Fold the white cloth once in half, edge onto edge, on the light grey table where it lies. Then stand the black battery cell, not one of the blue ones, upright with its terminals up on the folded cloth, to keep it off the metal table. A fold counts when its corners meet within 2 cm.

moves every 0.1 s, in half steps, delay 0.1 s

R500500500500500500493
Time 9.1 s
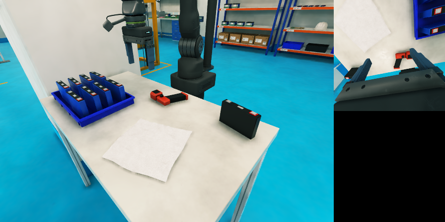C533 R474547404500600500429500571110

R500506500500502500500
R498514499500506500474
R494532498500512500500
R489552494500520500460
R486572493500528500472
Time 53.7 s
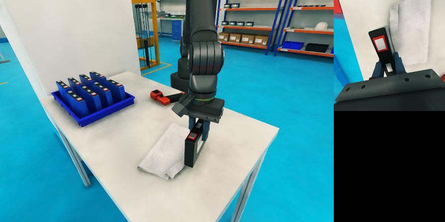C533 R520585346500600500412500548027

hold
R494494506
R483494511
R466494520
R452494528
R444494533
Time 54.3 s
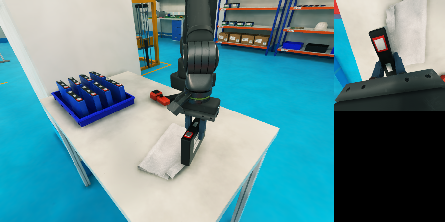C533 R516585348500600500412500547027

R441496535
R446502532
R451508530
R473518518
R489524507
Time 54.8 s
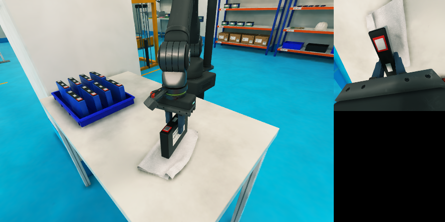C533 R502586356500600500412500547027

R500520500
R500512500
R500506500
R500506500
hold
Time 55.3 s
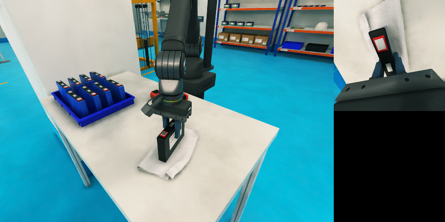C533 R501592357500600500412500547027

hold
hold
hold
R500500500500500500533
hold
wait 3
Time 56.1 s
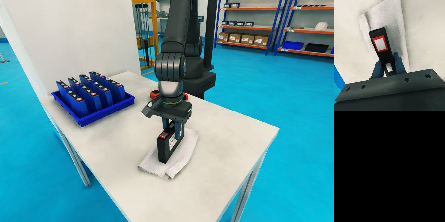C533 R501593357500600500412500547037

hold
R500498500
R500488500
R500472500
R500452500
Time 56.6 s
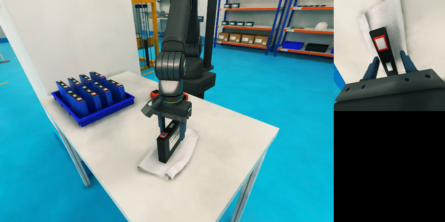C533 R501592357500600500412500547060

R499436502
R501426504
R503424510
R506416519
R506414525
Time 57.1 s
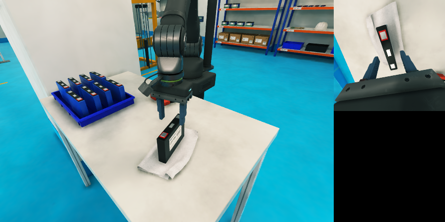C533 R501575358500600500412500547060

R505418527
R505434523
R505456517
R503474510
R501490504
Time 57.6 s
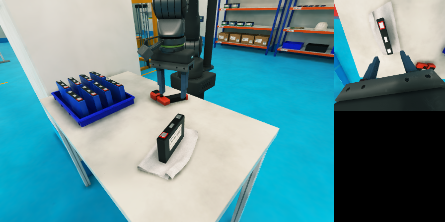C533 R502556364500600500412500547060

hold
R500500500
hold
hold
hold
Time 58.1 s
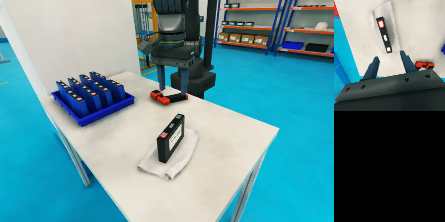C533 R502555365500600500412500547060

hold
hold
hold
hold
hold
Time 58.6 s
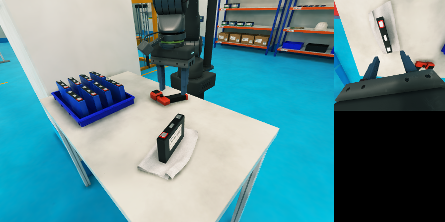C533 R502555365500600500412500547060

done
